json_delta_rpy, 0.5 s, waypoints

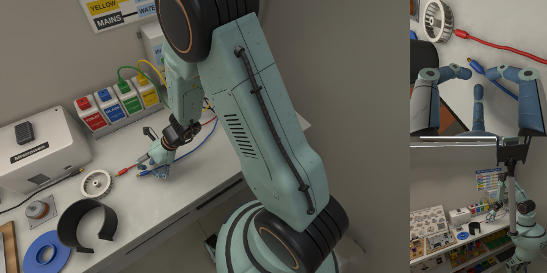R 372 196 31, 11 60 -79, -15 -77 -61, 26, tips 0 -21 133, 19 10 133, -18 10 133. Base. Head -32 58. Camera 28 173 695, 45 -28 -85, -53 -85 0

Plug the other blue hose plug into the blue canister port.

{"arm": {"position": {"x": 3.4, "y": 24.5, "z": -16.2}, "grip": 0.19, "thumb": {"thumb_x": 0.0, "thumb_y": -0.8, "thumb_z": -0.8}, "index": {"index_x": -0.1, "index_y": -0.1, "index_z": 0.1}, "middle": {"middle_x": 0.2, "middle_y": 0.0, "middle_z": -0.1}}, "base": {"forward": -0.3, "left": 0.1, "turn_left": 0.0}}
